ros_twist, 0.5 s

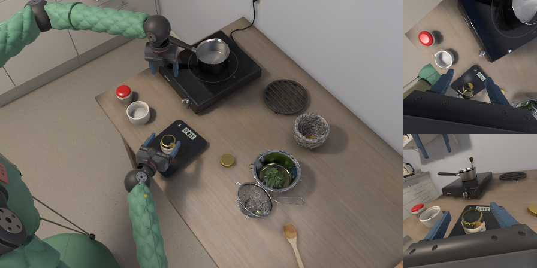R 644 -32 113, 83 52 -21, 53 -85 0, 91. L 768 136 250, 0 0 -100, 70 -71 0, 72. Camera 317 -824 1450, 28 46 -84, 82 -58 -4

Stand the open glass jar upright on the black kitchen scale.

right_twist: {linear: {x: -0.021, y: -0.123, z: 0.155}, angular: {x: 0.00, y: 0.00, z: 0.00}}
right_gripper: {position: 0.091}
left_twist: {linear: {x: 0.001, y: -0.001, z: -0.001}, angular: {x: 0.00, y: 0.00, z: 0.00}}
left_gripper: {position: 0.072}
